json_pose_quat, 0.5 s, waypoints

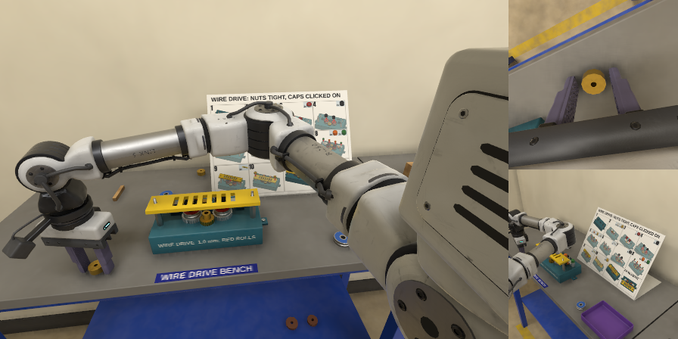R 520 463 15, 1 0 -100, 19 98 0, 40. Base. Camera 143 184 412, 88 -9 -47, -11 -99 -1
{"arm": {"position": [0.520, 0.463, 0.015], "rotation": [0.005, 0.097, 0.995, -0.001], "gripper": 0.040}, "base": [0.000, 0.000, 0.000]}

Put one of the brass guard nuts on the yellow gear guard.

{"arm": {"position": [0.520, 0.463, 0.021], "gripper": 0.000}}
